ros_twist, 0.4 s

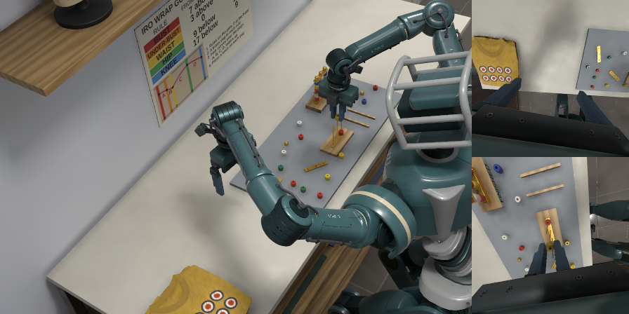R 417 -124 936, 1 0 -100, -99 -15 -1, 16. L 390 342 1087, 0 0 -100, 0 -100 0, 110. Base. Camera -439 1055 2289, 52 -46 -72, -73 -68 -10

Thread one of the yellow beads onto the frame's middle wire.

right_twist: {linear: {x: 0.001, y: 0.000, z: -0.158}, angular: {x: 0.00, y: 0.00, z: 0.00}}
right_gripper: {position: 0.000}
left_twist: {linear: {x: 0.000, y: 0.000, z: 0.000}, angular: {x: 0.00, y: 0.00, z: 0.00}}
left_gripper: {position: 0.110}
cmd_vel: {linear: {x: 0.000, y: 0.000}, angular: {z: 0.000}}
